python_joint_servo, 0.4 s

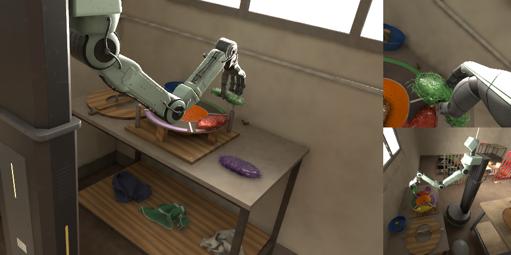R joints 9 45 88 4 -96 -6, 786 -81 227, 0 -1 -100, 100 -2 0, 45, tips 20 23 148, 27 88 150, 5 87 150, -17 83 146. Torso joints 562. Base. Camera -555 -754 777, 76 48 -45, 58 -80 13
arm.servo_j([0.162, 0.782, 1.530, 0.077, -1.672, -0.107])
arm.gripper.move(0.045)
arm.move_thumb(0.020, 0.023, 0.148)
arm.move_index(0.027, 0.088, 0.150)
arm.move_middle(0.005, 0.087, 0.150)
arm.move_ring(-0.017, 0.083, 0.146)
torso.move(0.562)
base.move(0.000, 0.000, 0.000)

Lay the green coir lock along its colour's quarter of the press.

arm.servo_j([0.009, 0.809, 1.441, -0.014, -1.599, 0.010])
arm.gripper.move(0.044)
arm.move_thumb(0.020, 0.024, 0.148)
arm.move_ring(-0.016, 0.083, 0.146)
